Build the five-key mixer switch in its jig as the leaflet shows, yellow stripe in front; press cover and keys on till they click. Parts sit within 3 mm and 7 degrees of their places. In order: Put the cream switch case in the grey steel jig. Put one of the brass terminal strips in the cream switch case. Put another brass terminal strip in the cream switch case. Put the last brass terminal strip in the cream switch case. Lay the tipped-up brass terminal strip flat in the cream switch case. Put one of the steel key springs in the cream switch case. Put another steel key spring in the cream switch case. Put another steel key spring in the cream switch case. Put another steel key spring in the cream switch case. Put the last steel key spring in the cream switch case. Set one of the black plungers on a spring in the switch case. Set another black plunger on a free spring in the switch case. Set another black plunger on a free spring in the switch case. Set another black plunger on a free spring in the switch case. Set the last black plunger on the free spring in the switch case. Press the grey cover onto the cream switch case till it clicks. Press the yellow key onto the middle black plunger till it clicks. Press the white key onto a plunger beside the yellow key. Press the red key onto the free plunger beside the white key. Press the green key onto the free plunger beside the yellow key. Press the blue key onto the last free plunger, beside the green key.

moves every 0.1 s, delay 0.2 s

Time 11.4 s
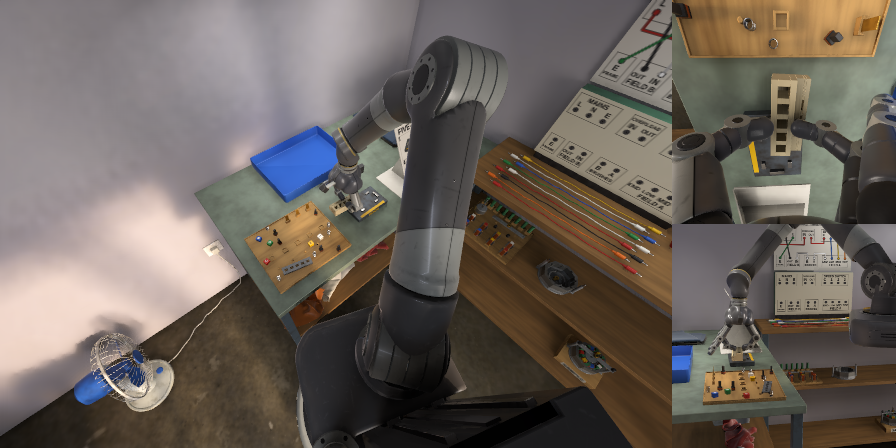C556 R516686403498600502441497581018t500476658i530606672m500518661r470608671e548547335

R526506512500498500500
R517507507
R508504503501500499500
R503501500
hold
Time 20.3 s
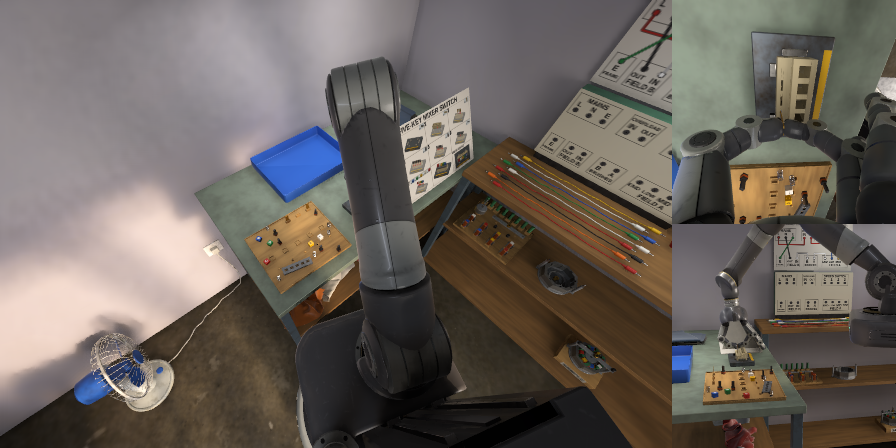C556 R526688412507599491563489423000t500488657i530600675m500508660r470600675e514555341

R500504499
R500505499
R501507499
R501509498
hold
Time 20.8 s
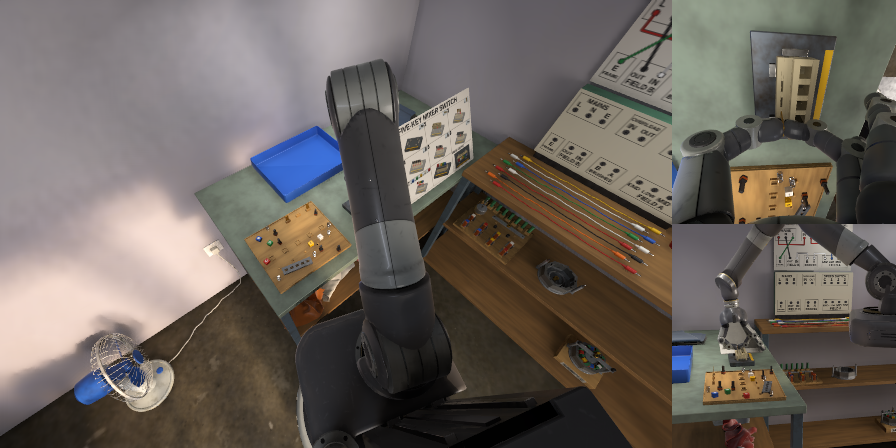C556 R526690412507599490563488423000t500488657i530600675m500508659r470600675e514556342

hold
hold
Rt500502499m500497499
Rt500500499m500499500
Rt500498500m500501500
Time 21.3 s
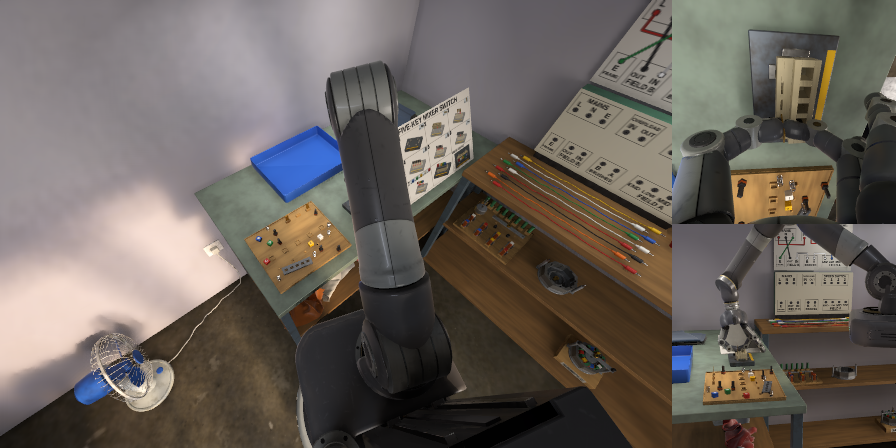C556 R526691412507599490563488423000t500488657i530600675m500508659r470600675e514557342

Rt500497500m500503500
Rt500496500m500504499
hold
Rt500498500i500507496m500503500r500507496
Ri500514491m500503501r500514491
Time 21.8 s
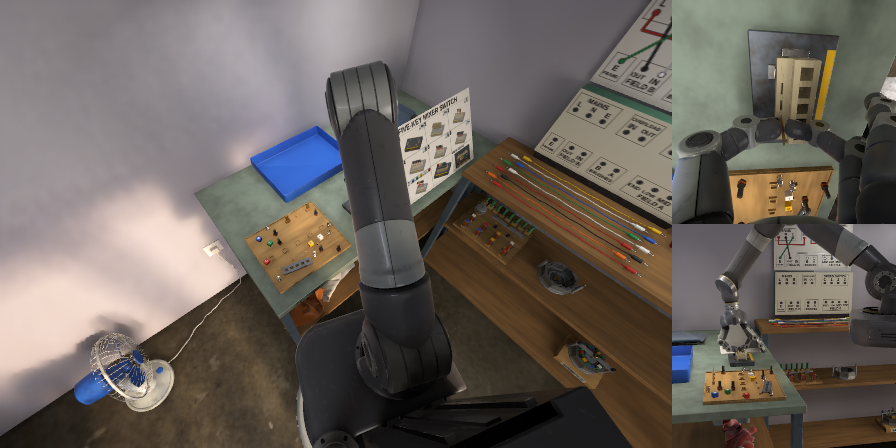C556 R526692411507599490563488423005t500484657i530600675m500512659r470600675e514557343

R497497499i500514491r500515491
R493491497t500499501i500513491r500514490
R482489493i500513490r500512490
R467494488r500509492
R456499485i500506495
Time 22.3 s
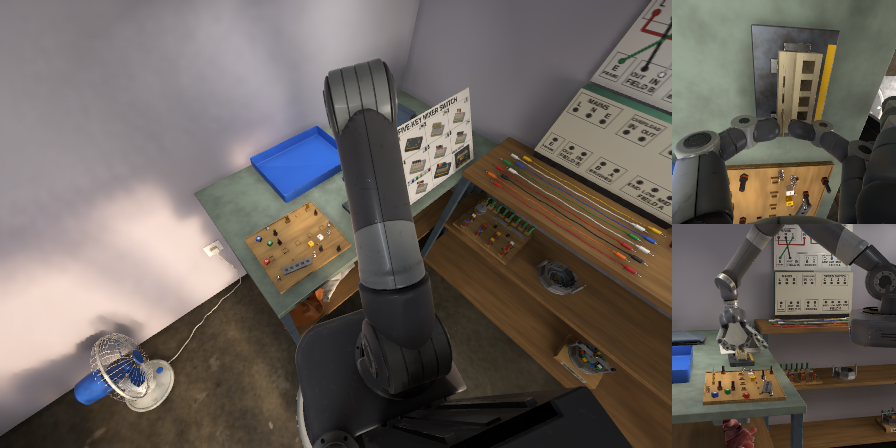C556 R522688410507599490563488423008t500483657i530618663m500515660r470618662e512554340

R453501484501501500500i500503497
R453501484e480502493
R453502483
R453502484i500503497r500501500
R452501483500501501500
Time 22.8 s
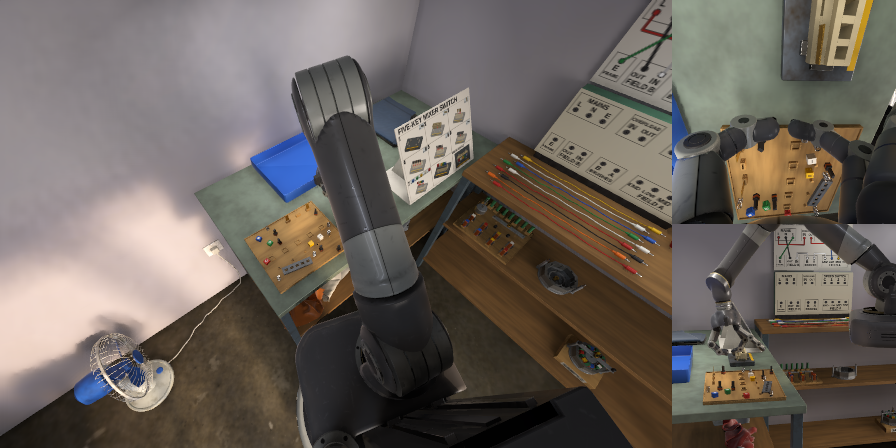C556 R497688402507599491562489422009t500483658i530622660m500515660r470624657e500552334

R453501483
R453502484
R455502485i500504496
R460503486
R469504488501501500500
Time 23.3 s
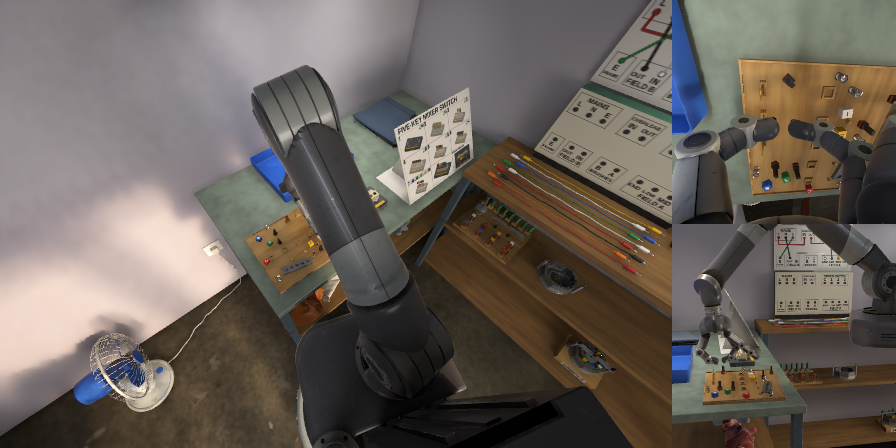C556 R470689394506599491561489422009t500483658i530622660m500515660r470625657e488553327

R478506492
R488506495500500501500
R496504497
hold
hold
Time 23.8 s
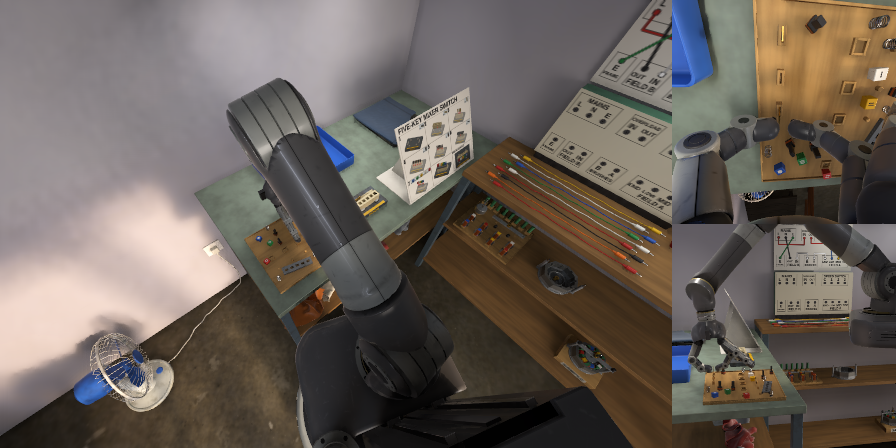C556 R459691390506599492561490421009t500483658i530622660m500515660r470625657e482555325

R501500499
R501501499
R501506499
R501512499e499511511
R501513499
R501510500
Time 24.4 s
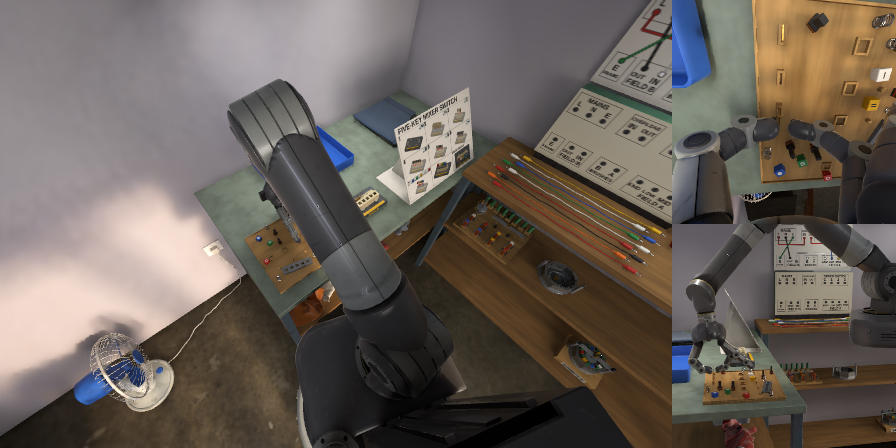C556 R459694390506599491561489421009t500483658i530622660m500515660r470625657e483557327

R500506498
hold
hold
Rt500504500i500503497m500496500
Rt500505500
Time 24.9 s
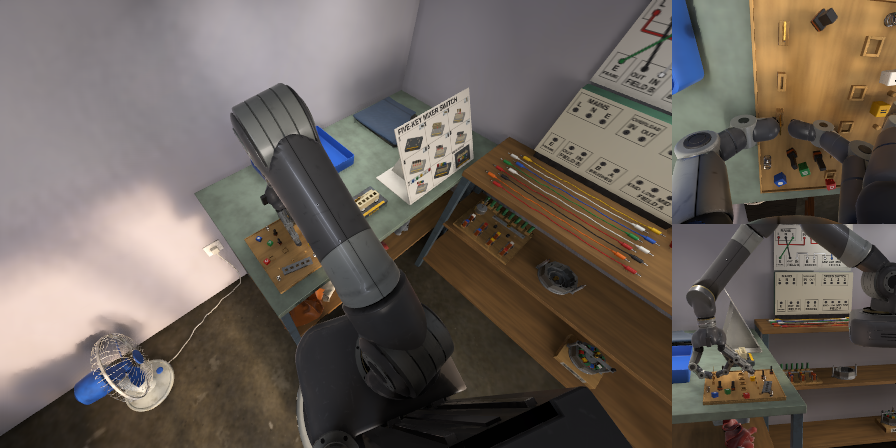C556 R460697390506599491561490421009t500483658i530622660m500515660r470625657e482558328

Rt500505500m500495500
Rt500504500m500495500
R501499499t500504500m500496500
R502491500t500500499m500499499
R507482502t500501498i500502498m500497497r500497502
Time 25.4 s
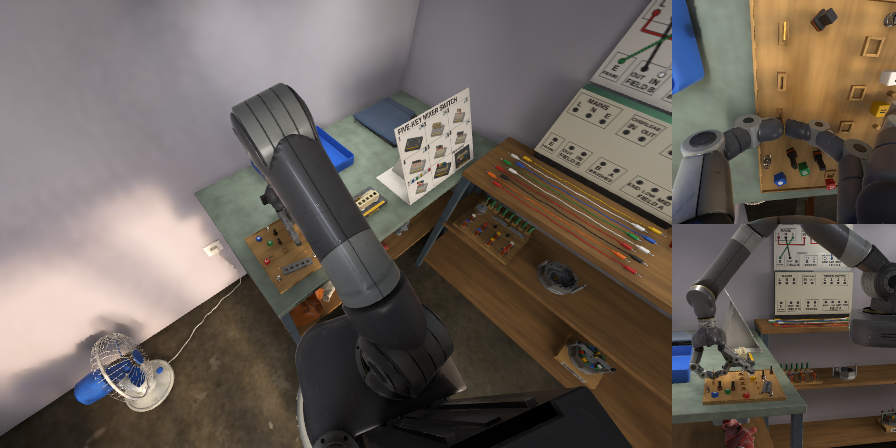C556 R460696390506599492561490421000t500488658i530621660m500510660r470625657e482558328

R522481506t500503497i500497502m500494496r500493506
R538485512i500494505r500493506
R547490516t500504498i500493505m500494497r500492506
R548492516500499499500i500495504r500492506
R547493515i500496503r500492506
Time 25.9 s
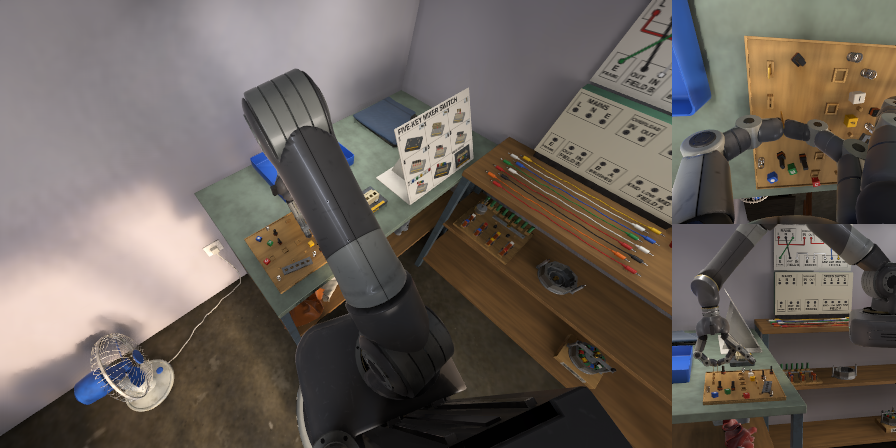C556 R474688395506599492561490421000t500488657i530613666m500508659r470617663e490552328

R547492516i500494504r500492505e523502515
R548492516499499500500i500497502r500492505
R548492516r500492505
R547492516i500499501r500492505
R548493515
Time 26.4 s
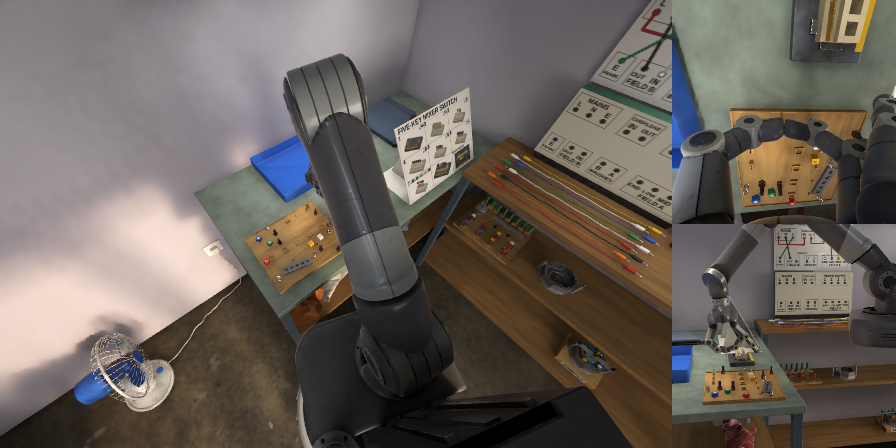C556 R498684404507599491562489423000t500488657i530607671m500508659r470606671e500550332

R548493516500499499500
R547495515i500501499r500499500
R540504513
R532513510
R519518506i500497502r500498501
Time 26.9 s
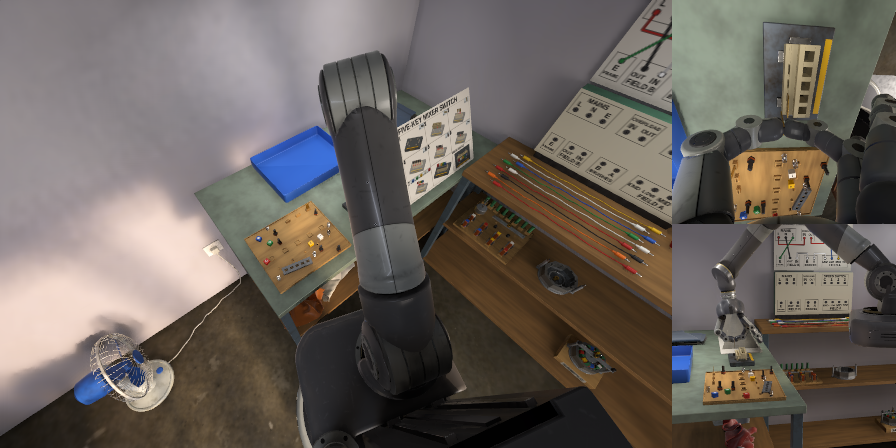C556 R526681413507599491563488423000t500488657i530607671m500508659r470599675e513552339

R507518501
R501511499
hold
Ri500501499r500498500
hold
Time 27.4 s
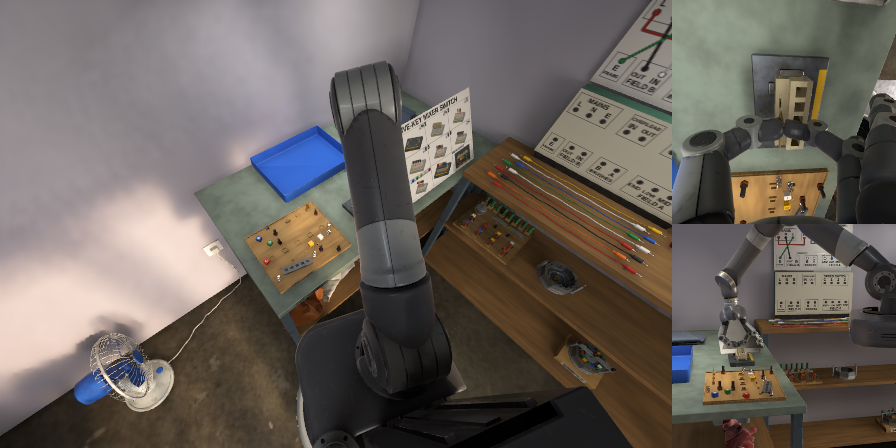C556 R531688415507599491563488423000t500488657i530604673m500508659r470597676e515557343

R500501499i500500499r500498500
R499502498502500502500i500497501
R498502497503500503500i500495502
R499502496i500494503
R499503497i500494503
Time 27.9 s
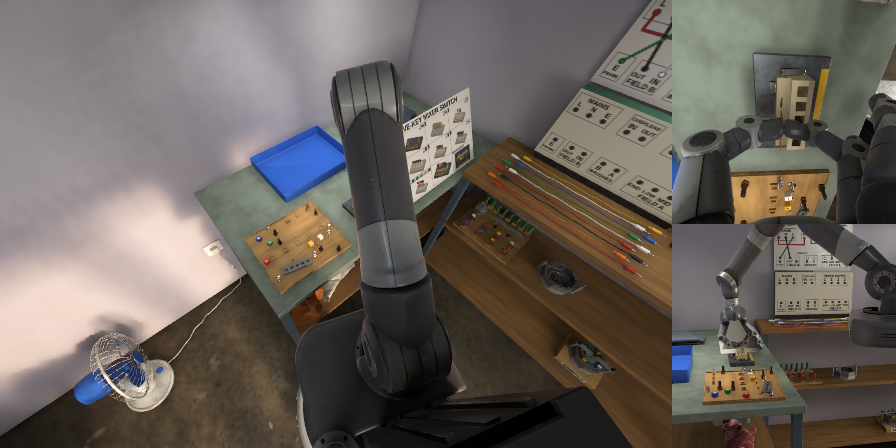C556 R530688415505600493563491423000t500488657i530602673m500508659r470594676e516556342

R499504498i500494503
R501505499e504507507
R501506499e504508507
R501506499e500509507
R500504499e498508506
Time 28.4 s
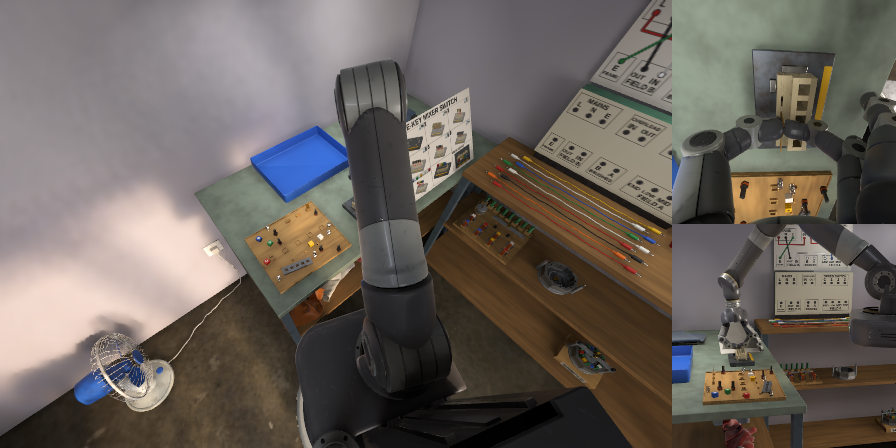C556 R530691414505600493563492423000t500488657i530595676m500508659r470594676e518556343

Re499507505
hold
hold
Rm500495498
Rt500501499m500498499
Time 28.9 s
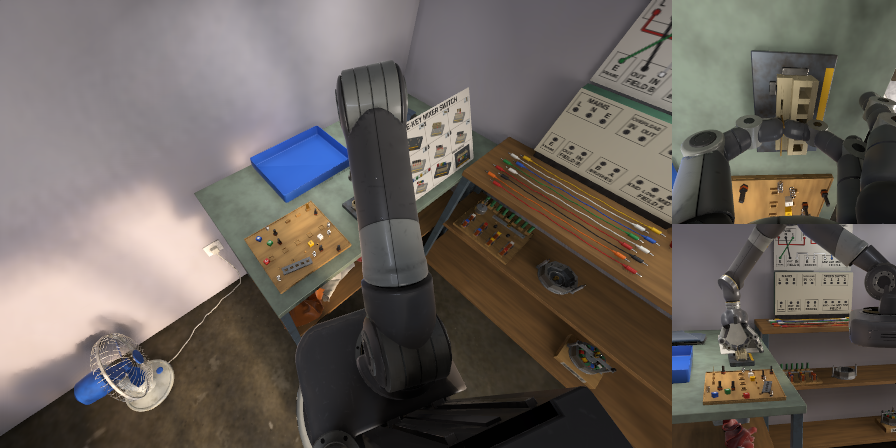C556 R530691414505600493563492423000t500488657i530595677m500508659r470594676e518557343

Rt500499500m500501500
Rt500498500m500502500
Rt500496500m500503500
Rm500503500
Ri500504498m500503500r500504498
Ri500516491m500503500r500517491
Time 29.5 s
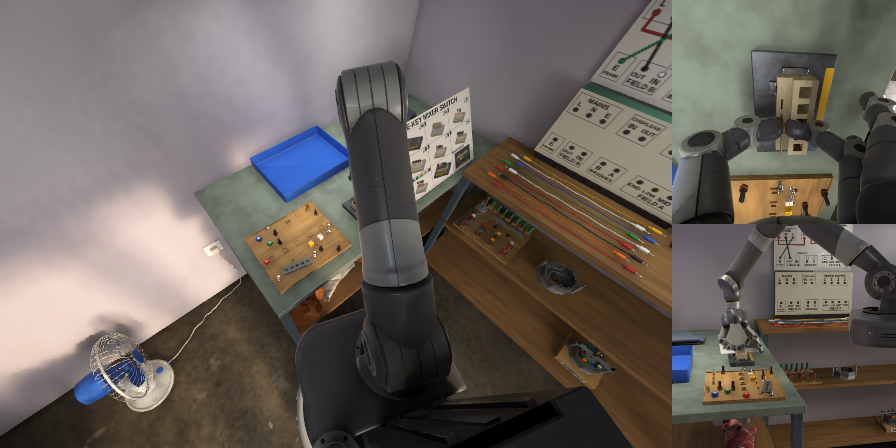C556 R530691414505600493563492423003t500485657i530595677m500511659r470594676e518557343

R500499499i500519489r500520489
R497492498i500519488r500516490
R492486497t500499501i500515490m500501501r500515490
R479488494499500500500i500511491
R465494491498500499500i500507494r500508494
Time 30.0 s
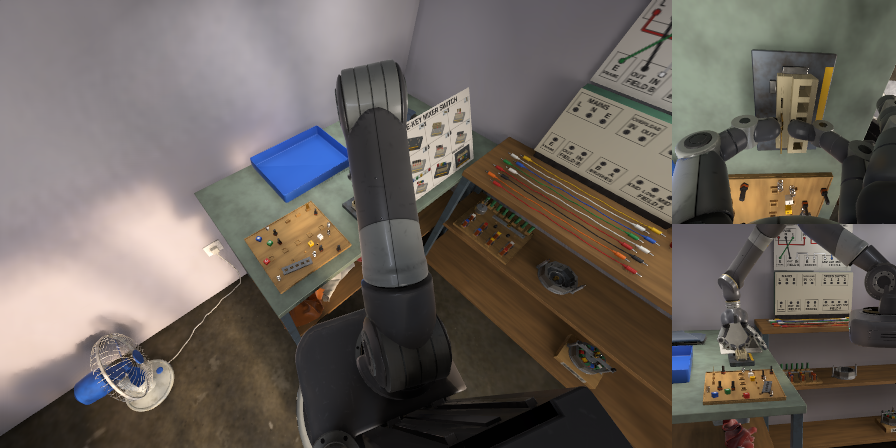C556 R529689414505600494563492423007t500484657i530615665m500514659r470614665e517554341

R456499491498501498500
R453502490498501498500i500502498
R454503489498501498500
R454504490498501498500
R454504490498501499500
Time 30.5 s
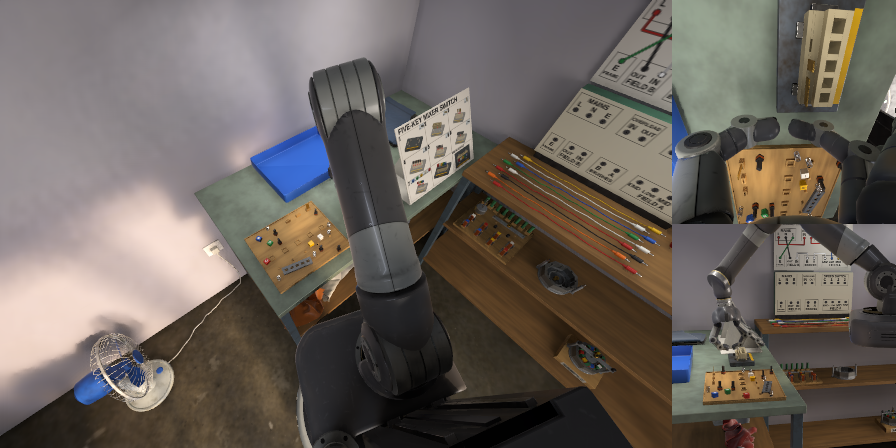C556 R508687410507599490562488422009t500483658i530624657m500515660r470624658e503555338

R455504490498500499500
R460504490498500499500
R466505491499501499500e484514503
R475506494
R485507496
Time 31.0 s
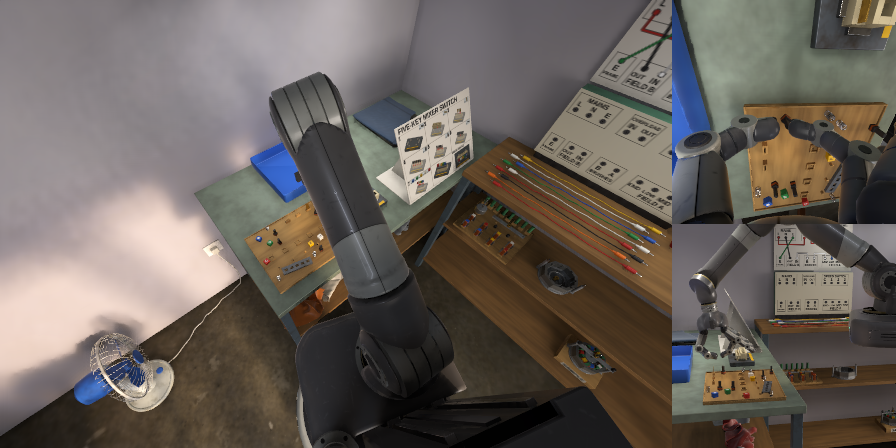C556 R484689405510599486560483422009t500483658i530624657m500515660r470624657e492559336

R493505497
hold
hold
hold
R500506499
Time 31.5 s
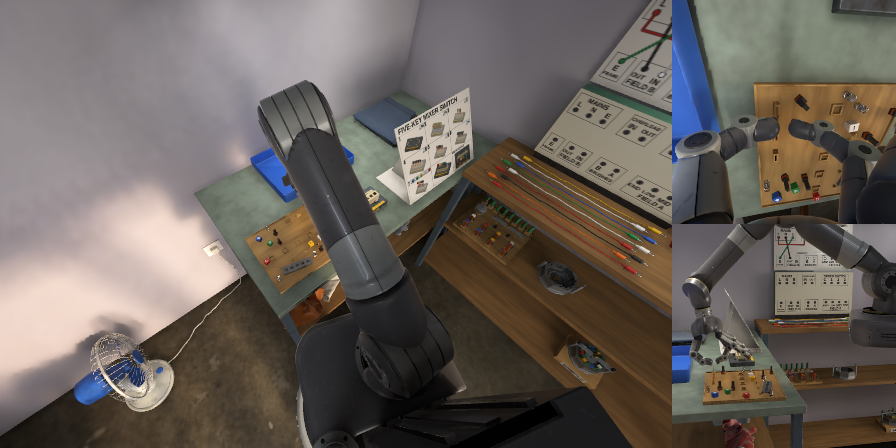C556 R477691404511599486560483422009t500483658i530624657m500515660r470624657e489561335

R501512499
R501514500
R501511500
R501506499
hold
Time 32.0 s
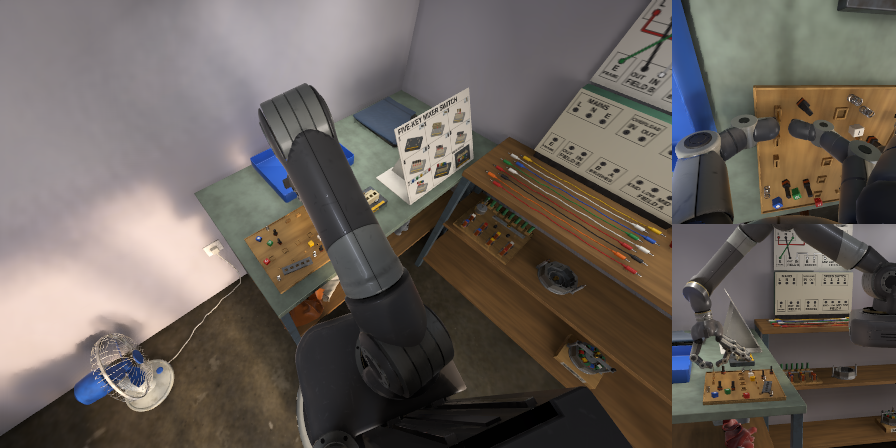C556 R477696404510599486560483422009t500483658i530624657m500515660r470624657e489564337

R500500498
Rt500505500m500495500
hold
Rt500505500m500495500
Rt500504500m500495500
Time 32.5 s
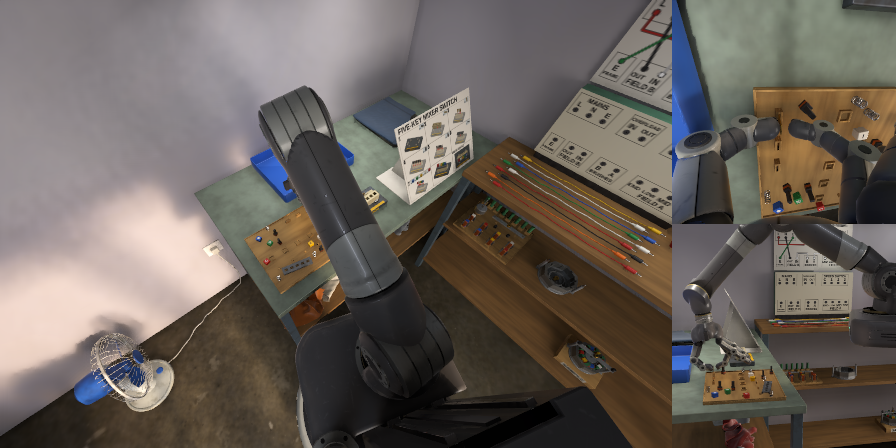C556 R477696404510599486560483422007t500484658i530624657m500514660r470624657e489564337

R501494499t500499500m500499500
R501483499t500501499i500499501m500497498r500499500
R501469499t500503497i500496504m500494496r500496503
R500457499t500504496i500493506m500493495r500493506
R500450499t500504497i500492506m500494496r500492506
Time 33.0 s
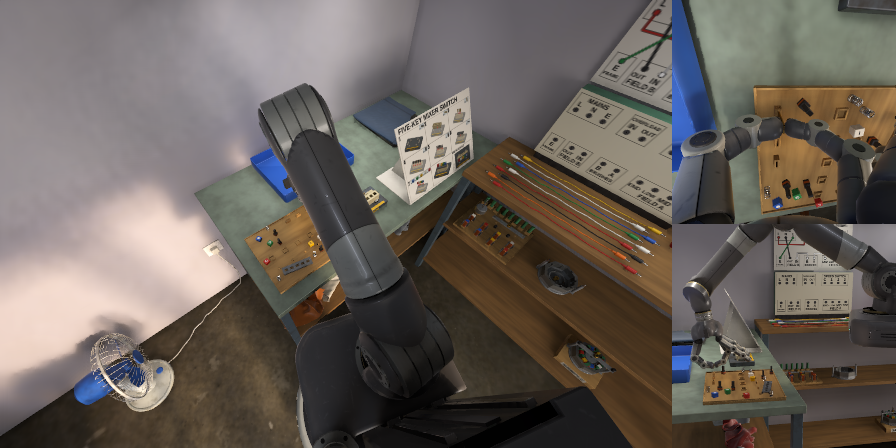C556 R478691404510599487560483422000t500487658i530624657m500509660r470623658e490560334

R501448499t500504498i500492506m500494497r500492506
R506453504500499500500i500492506r500492506
R516463514i500492505r500492505
R528481521i500492505r500492505e515507516
R538503523500500501500i500492505r500492505
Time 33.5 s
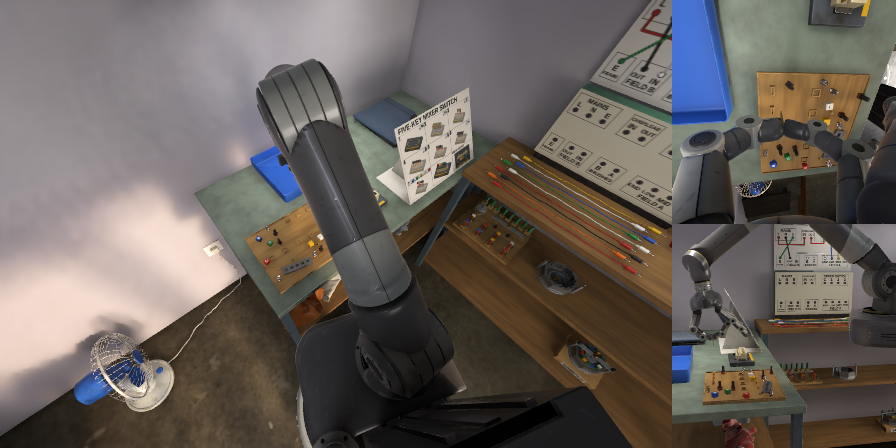C556 R479664406510599488561484422000t500488657i530612666m500508659r470612667e495549328

R545518520501499501500i500492505r500492505
R548521513501499501500i500492505r500492505
R549521507501500501500i500492504r500493503
R550520504502500501500
R550520502502499501500
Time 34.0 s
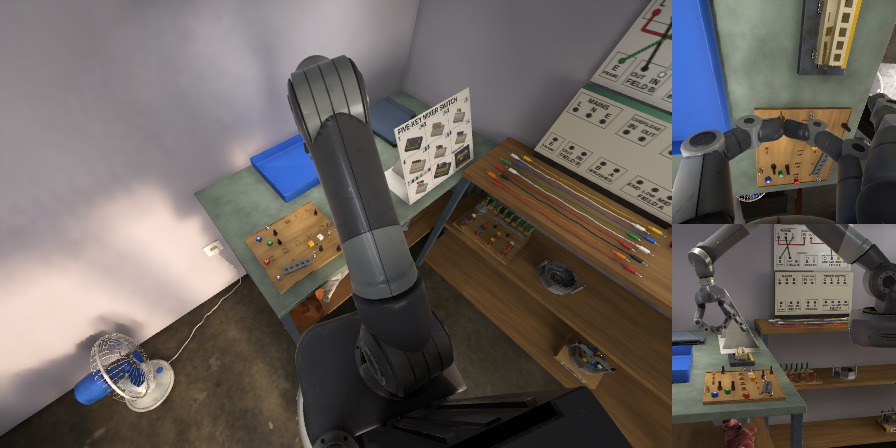C556 R502668416509599488562485423000t500488657i530600674m500508659r470600674e505552336

R550519501i500497501r500498501
R546521501502500500500
R540523501
R529523500501499500500
R515522499
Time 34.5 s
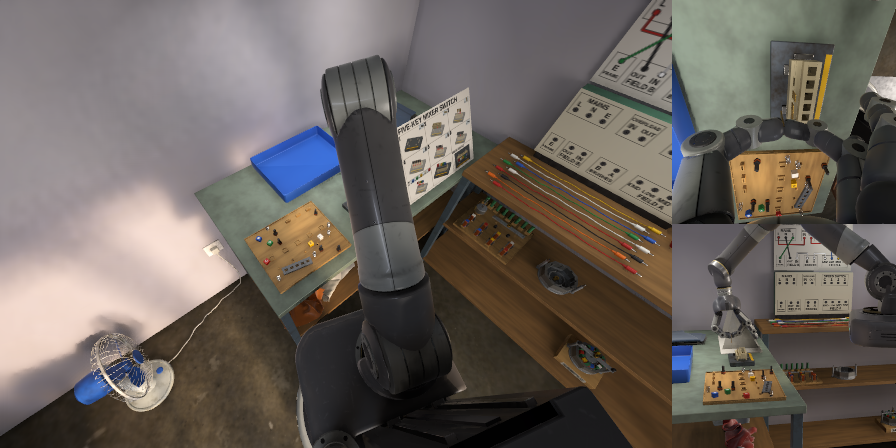C556 R528680418508599491563488423000t500488657i530594676m500508659r470595676e515555342

R506515499
R502507499
hold
hold
R499501499501501502500
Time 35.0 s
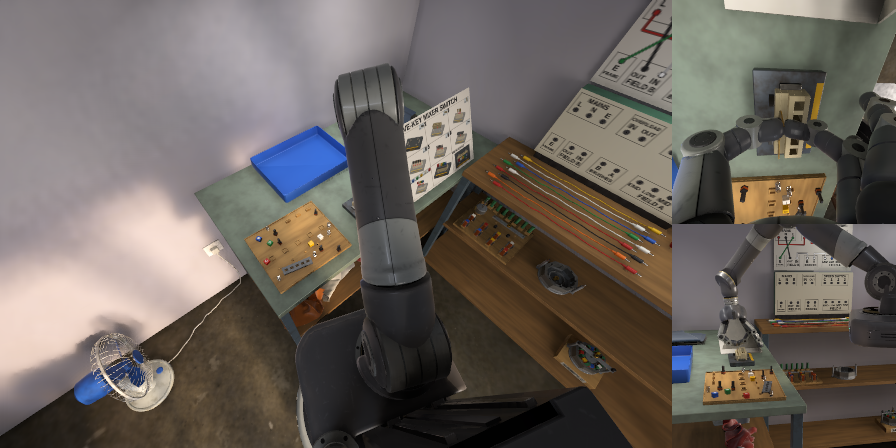C556 R534688418508599491563488424000t500488657i530594676m500508659r470595676e517558345

R499502499502501503500
R500503498
R499503498
R499504498
R500505498
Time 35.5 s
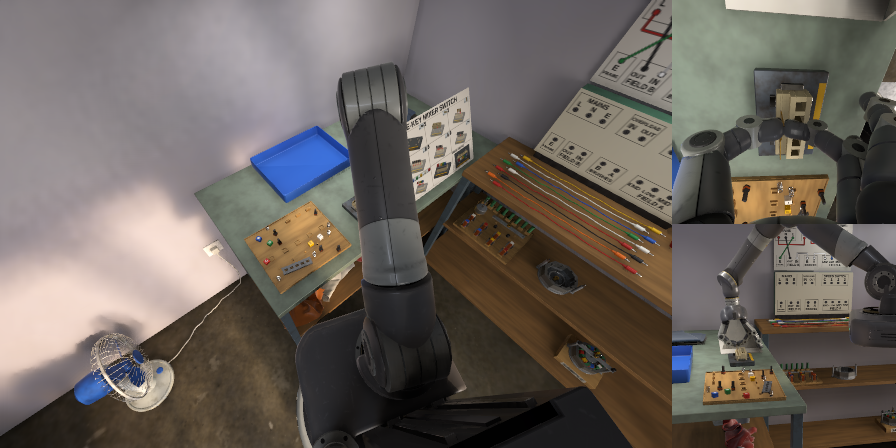C556 R534689418505600493563491423000t500488657i530594676m500508659r470595676e518558344

R500507498
R500509499
Re503509507
hold
hold
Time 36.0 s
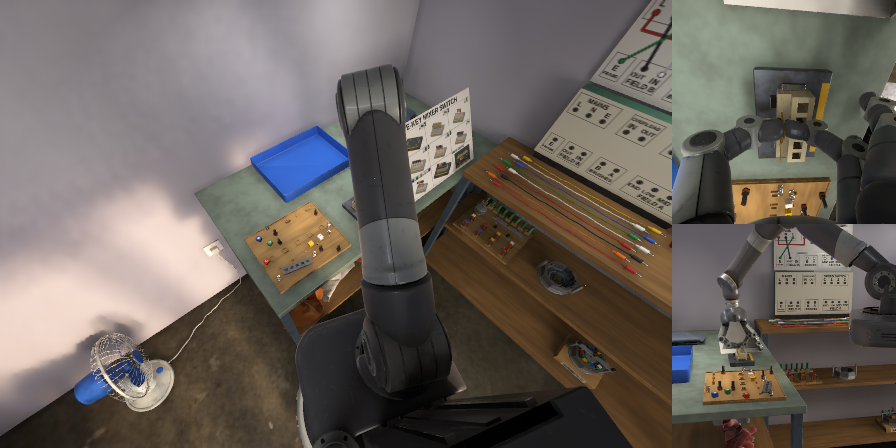C556 R534691418505600493563491423000t500488657i530594676m500508659r470595676e519559345

hold
Rt500503499m500495498
Rt500501499m500498499
Rt500499500m500501500
Rt500498500m500502500
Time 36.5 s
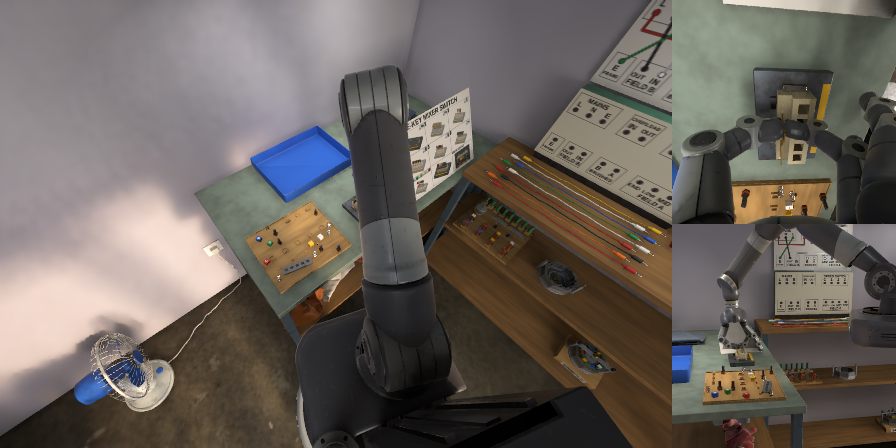C556 R534691418505600493563491423000t500488657i530594676m500509659r470595676e519559345

Rt500496500m500503500
Rt500496500m500503500
hold
Ri500514493m500503500r500515492
R500499498t500497500i500517491m500505500r500520489
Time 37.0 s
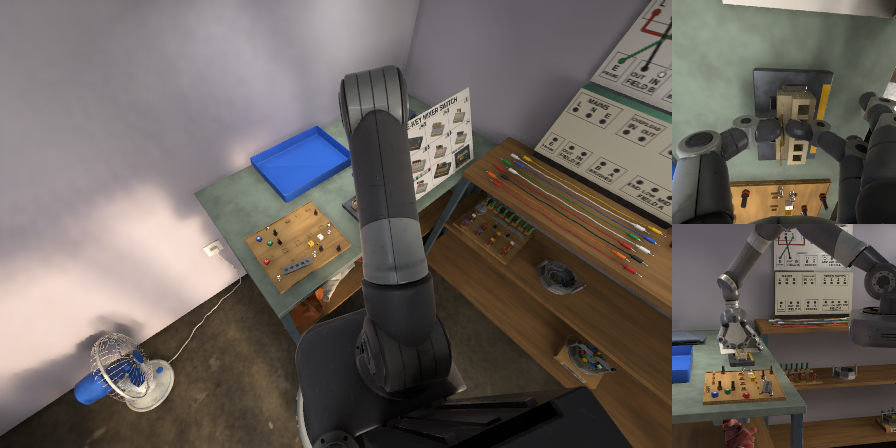C556 R534691418505600493563491423005t500484657i530594676m500512660r470595676e519559345

R496494497500499500500t500495501i500521488m500507500r500523486
R490488495t500495501i500517488r500515489
R477488489501498500500i500513490r500510492
R465492484501497501500i500506495r500506495
R459495480501496501500
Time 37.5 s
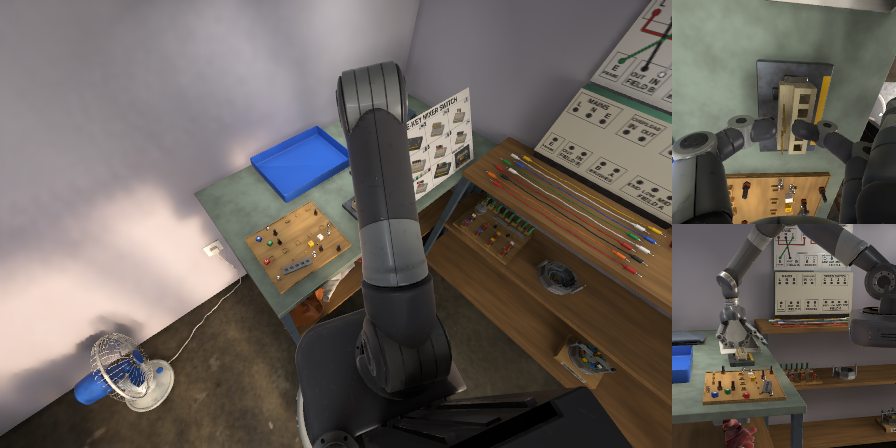C556 R530688416505600493564491424016t500480658i530619662m500519660r470620661e518557343

R459496476501495501500i500504496r500501499
R462496470501495501500
R466496465501495501500i500502498
R472498461501496501500i500504496r500502498
R477500460500496500500
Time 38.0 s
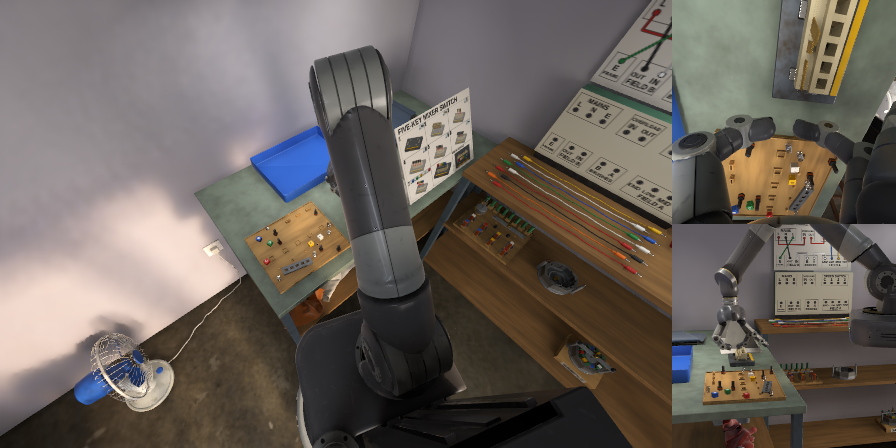C556 R507685401504600496571495430018t500478658i530621660m500520660r470623659e508546331

R482508466500497500500e494496492
R486516474500498501500i500505496
R493520485
R498518494i500503497
R500511497
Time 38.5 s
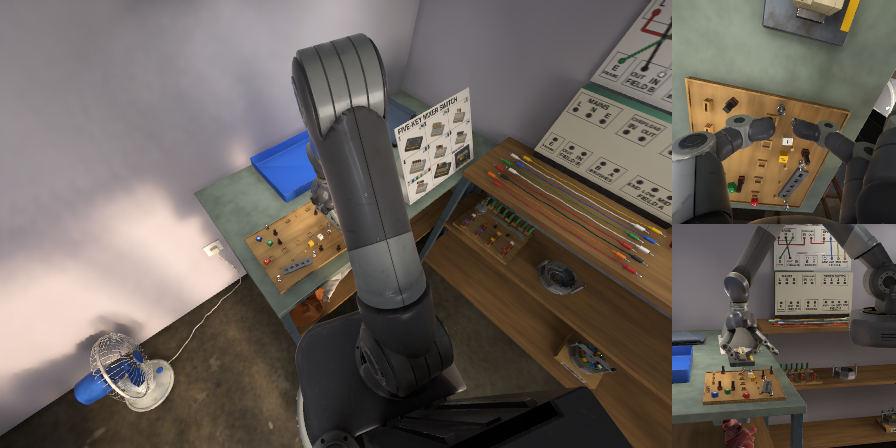C556 R497690386503600497575496433018t500478658i530624657m500520660r470623659e504542325

hold
hold
hold
R500507500
R500512499
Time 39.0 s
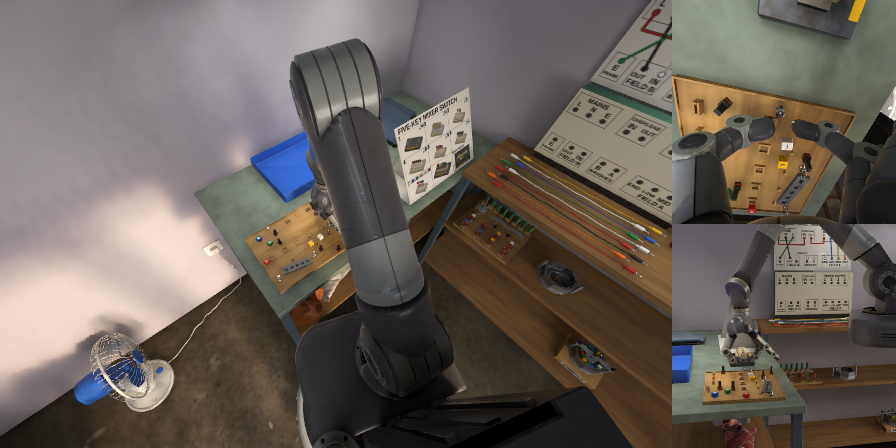C556 R497692385503600497575496433018t500478658i530625656m500520660r470623659e504544326

R500513499
R501511499
R501506499
R500502499
hold
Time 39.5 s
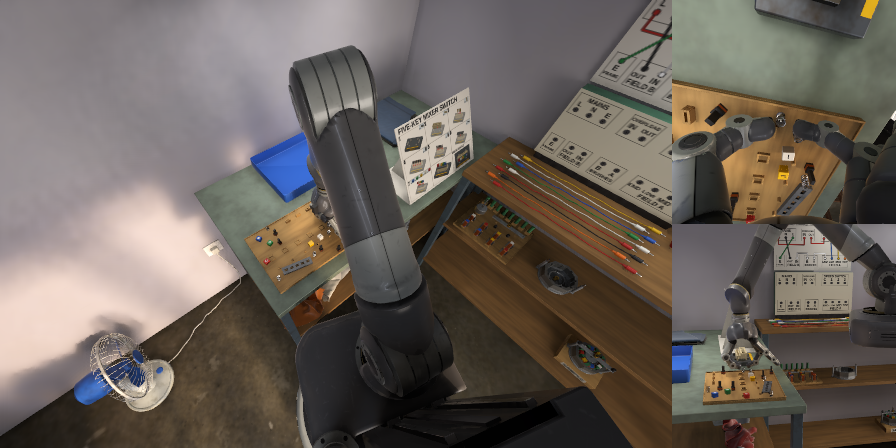C556 R497698385503600497575496433018t500478658i530625656m500520660r470623659e503547330

Rt500505500m500495500r500502498
hold
hold
Rt500504500m500495500
Rt500503500m500495500
Rt500503500m500495500
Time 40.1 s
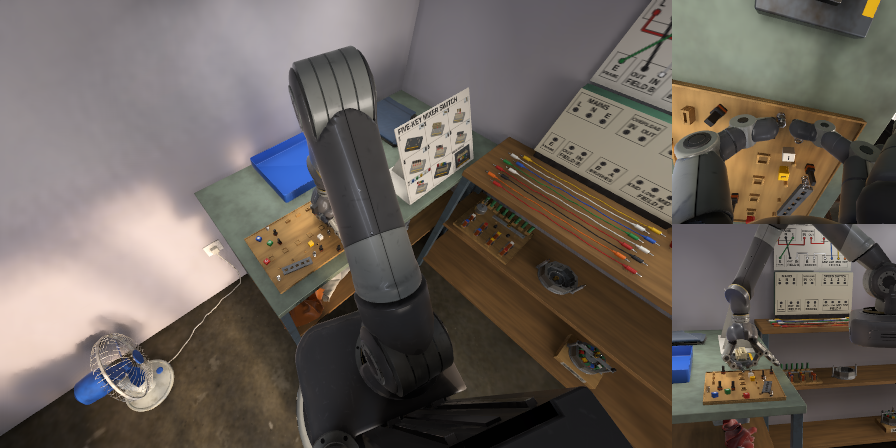C556 R497698385503600497575496433009t500483658i530625656m500515660r470622660e503547330

Rt500504500m500495500
Rt500500499m500499500
Rt500501498i500498502m500497498r500502498
Rt500503497i500493506m500494496r500498501
Rt500504497i500493506m500493495r500494505
